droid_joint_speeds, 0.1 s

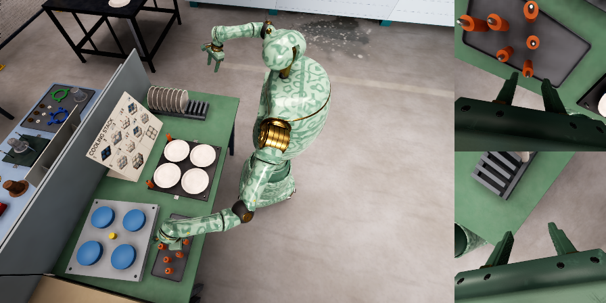R joints 67 71 -55 112 112 -101 18, 472 -355 220, 24 12 -96, 76 -64 11, 63. L joints 20 52 19 75 93 -135 40, 381 631 103, 1 0 -100, 26 -97 0, 43. Torso joints 336. Base. Camera 132 708 1127, 12 -47 -87, -98 -21 -2

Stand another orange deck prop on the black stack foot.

[0.00, 0.01, 0.00, 0.01, 0.00, 0.00, 0.00, 0.43, -0.03, 0.00, 0.02, 0.01, -0.01, 0.01, -0.01, 0.61, 0.000, 0.000, 0.000, 0.00]
